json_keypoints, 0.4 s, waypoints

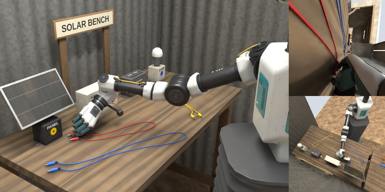R 701 -283 862, 75 11 -65, -14 99 0, 12, tips 14 28 124, 15 65 125, 6 44 74, -10 40 66, -22 39 59. Base. Camera 362 847 1539, 5 -91 -40, -100 -6 2
{"arm": {"points": [610.6, -295.6, 939.8, 703.0, -298.4, 861.6, 698.4, -266.9, 861.6], "thumb": [14.3, 27.7, 124.0], "index": [15.0, 65.4, 125.0], "middle": [6.2, 43.8, 74.3], "ring": [-10.0, 40.0, 65.7], "little": [-21.6, 39.4, 59.3]}, "base": [0.0, 0.0, 0.000]}

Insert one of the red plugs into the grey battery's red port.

{"arm": {"points": [610.1, -295.0, 937.8, 701.5, -294.0, 859.2, 698.2, -270.6, 859.2], "thumb": [15.1, 34.4, 124.5], "index": [15.5, 61.1, 125.2], "middle": [6.1, 43.7, 74.2], "ring": [-10.1, 40.0, 65.7], "little": [-21.4, 39.4, 59.4]}, "base": [0.2, 0.0, 0.001]}
